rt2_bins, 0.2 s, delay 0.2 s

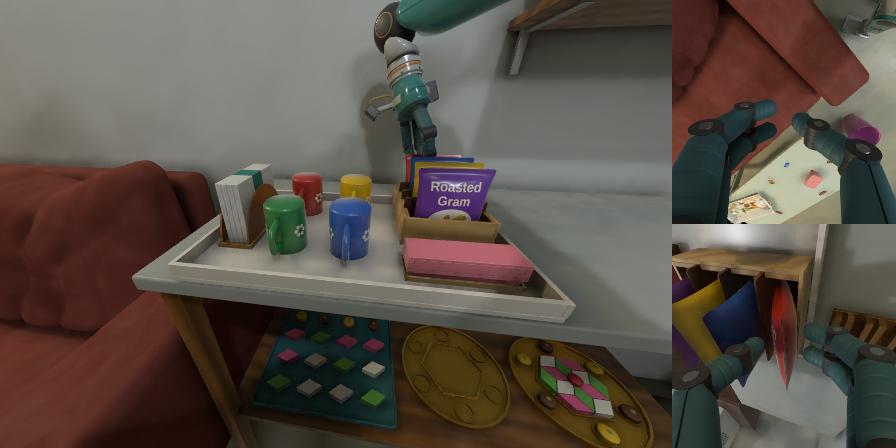R 536 -316 98, -42 -15 -90, 86 -39 -34, 34, tips 0 -26 145, 12 25 146, -12 25 147. L 419 401 206, 1 0 -100, -97 -24 -1, 13, tips 0 16 146, 12 -14 147, -12 -14 147. Base. Head -18 28. Camera 187 -28 193, 84 -27 -47, -31 -95 0

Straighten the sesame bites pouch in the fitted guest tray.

0 128 128 128 128 128 128 207 128 130 128 128 126 128 128 126 128 128 128 128 128 128 128 229 128 128 128 128 128 128 128 128 128 128 128 128 128 128
